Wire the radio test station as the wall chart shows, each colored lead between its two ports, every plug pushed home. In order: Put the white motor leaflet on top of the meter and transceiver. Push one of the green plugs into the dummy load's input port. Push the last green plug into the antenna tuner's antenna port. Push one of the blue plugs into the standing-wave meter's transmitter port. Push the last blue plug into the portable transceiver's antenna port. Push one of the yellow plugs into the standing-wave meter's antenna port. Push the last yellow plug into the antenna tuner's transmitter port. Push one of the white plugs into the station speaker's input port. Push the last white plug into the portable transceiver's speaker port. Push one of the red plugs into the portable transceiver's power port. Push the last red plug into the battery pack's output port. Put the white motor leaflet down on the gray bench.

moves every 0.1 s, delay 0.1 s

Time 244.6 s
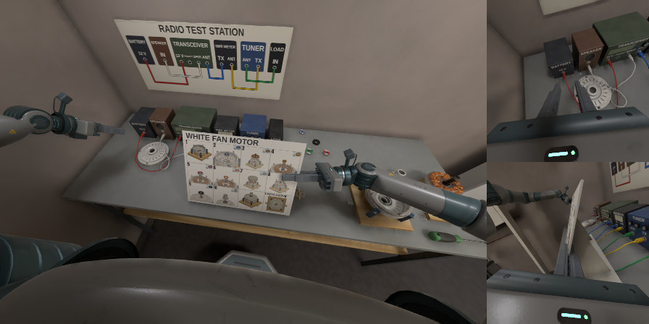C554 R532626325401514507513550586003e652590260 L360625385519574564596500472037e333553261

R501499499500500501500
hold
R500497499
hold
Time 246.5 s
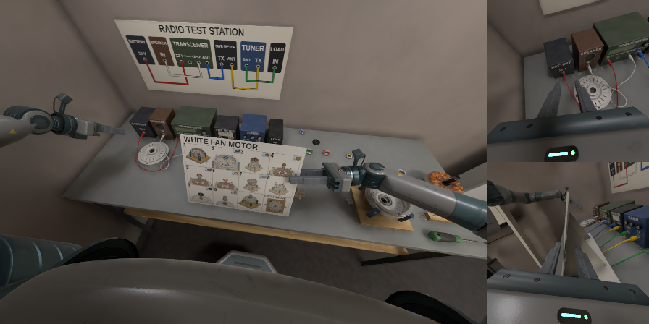C554 R542625324401515507513550586037e656585253 L360625385519574564596500472037e333553261

R560472486500499500500e517467469
R554460480
R544454477
R534455477
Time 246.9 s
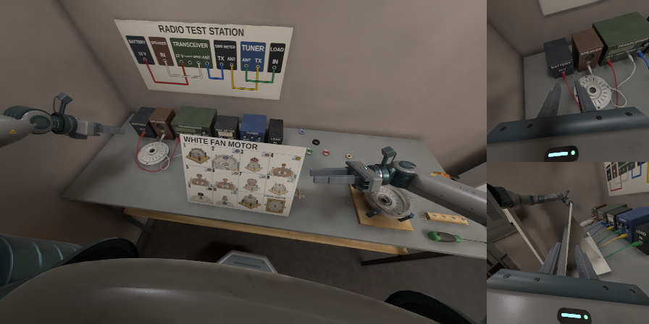C554 R560616321401515506513550586037e661574242 L360626385519574564596500472037e333553261

R523466482
R513479489
hold
R502496498
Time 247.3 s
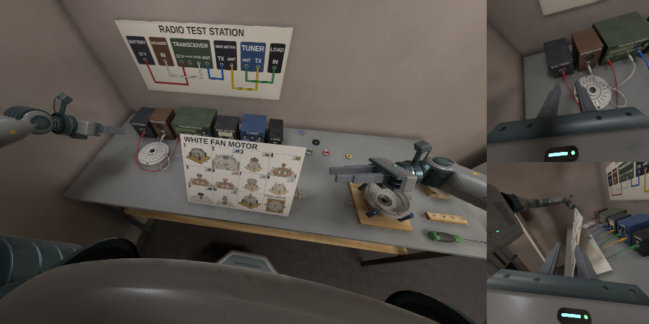C554 R568606316401515506513550586037e663568236 L360626386519574564596500472037e333553261

hold
hold
hold
hold
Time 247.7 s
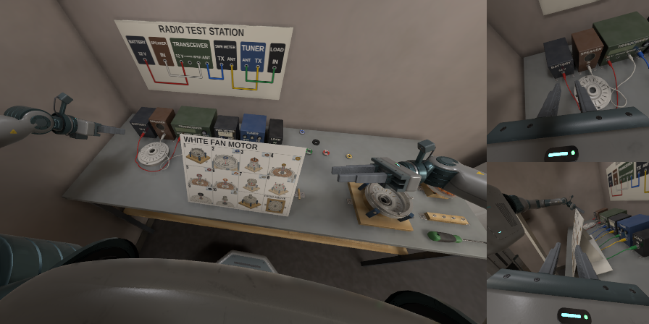C554 R568606316401515506513550586037e663568236 L360626385519574564596500472037e333553261

hold
R500500499
hold
hold
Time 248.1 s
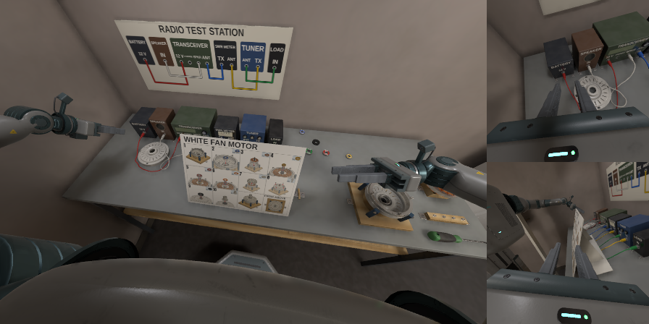C554 R568606316401515506513550586037e663568236 L360626385519574564596500472037e333553261

hold
hold
hold
hold
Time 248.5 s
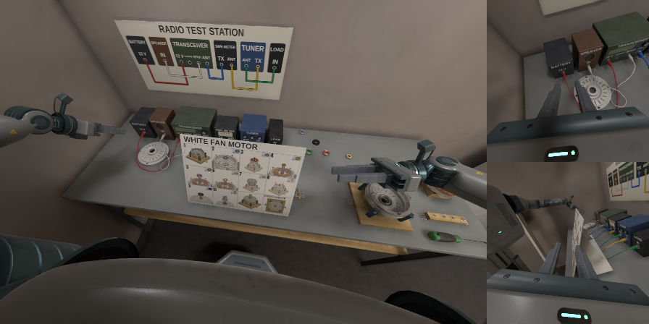C554 R568606316401515506513550586037e663568236 L360626385519574564596500472037e333553261

done
